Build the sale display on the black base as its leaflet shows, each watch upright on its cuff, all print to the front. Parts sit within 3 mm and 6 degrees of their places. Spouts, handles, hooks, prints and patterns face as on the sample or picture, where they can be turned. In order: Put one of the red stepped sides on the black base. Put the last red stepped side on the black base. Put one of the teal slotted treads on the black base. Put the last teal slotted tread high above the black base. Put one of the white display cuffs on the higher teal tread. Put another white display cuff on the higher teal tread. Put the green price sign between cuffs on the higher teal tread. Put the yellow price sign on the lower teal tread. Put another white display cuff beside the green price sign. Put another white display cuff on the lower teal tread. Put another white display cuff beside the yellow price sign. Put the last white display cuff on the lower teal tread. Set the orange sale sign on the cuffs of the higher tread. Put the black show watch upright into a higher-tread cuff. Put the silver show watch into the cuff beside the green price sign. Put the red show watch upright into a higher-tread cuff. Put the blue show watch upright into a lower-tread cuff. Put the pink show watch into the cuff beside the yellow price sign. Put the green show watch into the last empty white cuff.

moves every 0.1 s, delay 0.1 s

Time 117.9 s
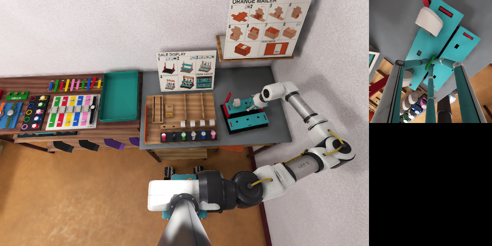C569 R611756376497598519520519404000t500492699i504504699m495504699e640660281

hold
R500504499
hold
hold
R500500498
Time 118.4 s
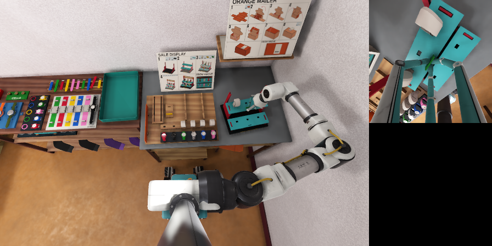C569 R611756376497598519520519404000t500492699i504504699m495504699e641660281

R500496498
R500492499
R499489499
hold
R498493498
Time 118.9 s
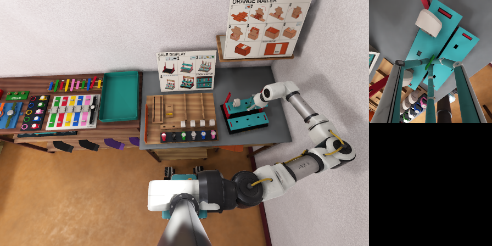C569 R611754375498598519520519404001t500492699i504504699m495504699e640660280

Ri491490496m508494497
hold
hold
hold
hold
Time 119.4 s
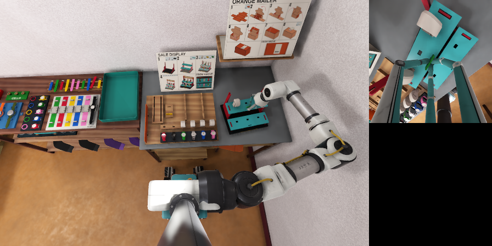C569 R611753375498598519520519404001t500491699i504503700m495504699e640660280

R498498499500500497500
R497497499500499494500
R495497499499498489500
R494498499498498486500
R495500499498498486500
R497501500499498489500
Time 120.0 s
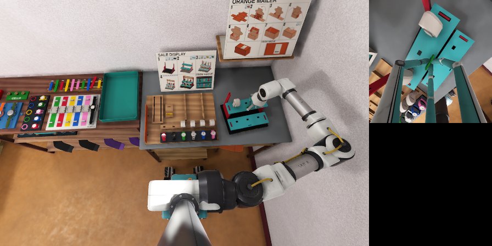C569 R610752375507598518523516404001t500491699i504503700m495504699e639659283

R498500500499499493500
hold
R499499499500500499500
hold
hold
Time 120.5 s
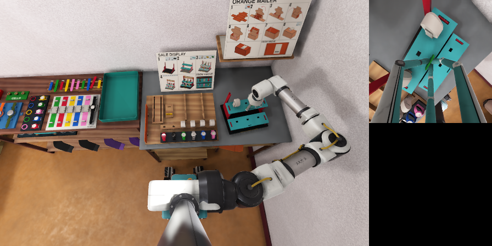C569 R611753375517597516526512404001t500491699i504503700m495504699e638659287

hold
hold
R498499499499500499500
R498500499
R498501499499500499500
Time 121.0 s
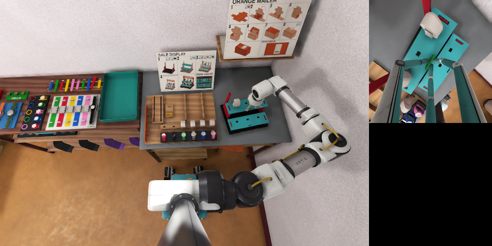C569 R611753375517597516526511404001t500491699i504503700m495504699e638659287

R499502499
R499504498
R499505498
R499505499
R499505499
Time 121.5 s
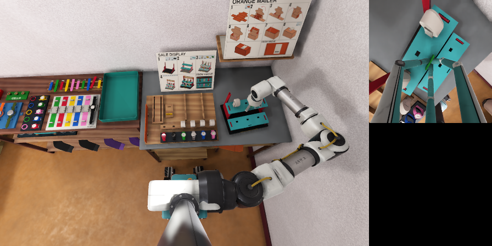C569 R611755375518597516526510404001t500491699i505503700m495504699e637660288

R499504499i490491494m507493496
hold
hold
hold
hold
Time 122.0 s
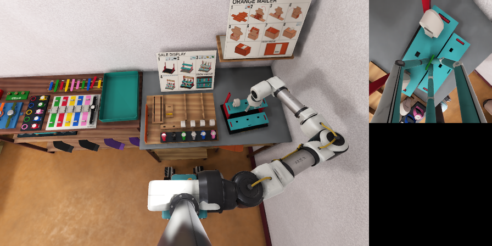C569 R611756376518597516526511404000t500491699i505503699m496503698e638660288

R499500498
R499496498499500500500m506494498
R499494499497501501500
R499492500495502503500
R499492501492504505500
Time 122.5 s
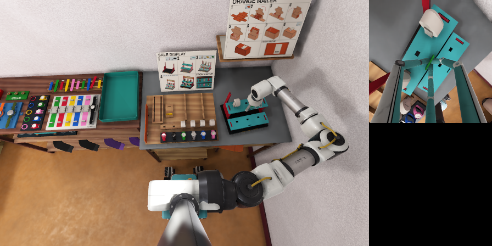C569 R611755375517598514526509404001t500491699i504503699m495504699e637660288

R500493502489504507500
R500496502489504507500
R500497501491503505500
R499498500495502503500i490491495m507493496
hold
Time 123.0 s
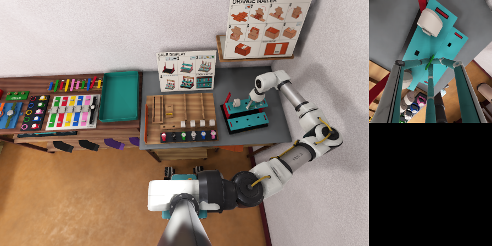C569 R611753375509600499520497402001t500491699i504503699m495504699e634661294

hold
hold
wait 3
R499500498502500500500
R499501497504501500500
R499502496505501500500
